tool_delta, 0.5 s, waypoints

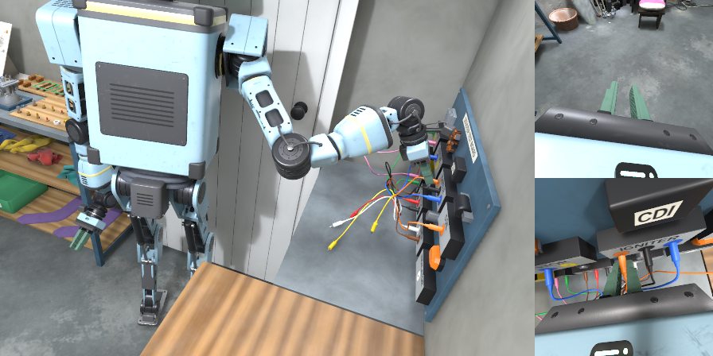R 502 537 828, 54 82 -18, -32 0 -95, 10. L -606 1095 994, -33 55 -77, -84 20 50, 22. Base. Camera 1598, 6 58 82, 99 -11 0

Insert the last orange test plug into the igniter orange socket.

R511500509500500500490 L500500500500500500500 B500500500
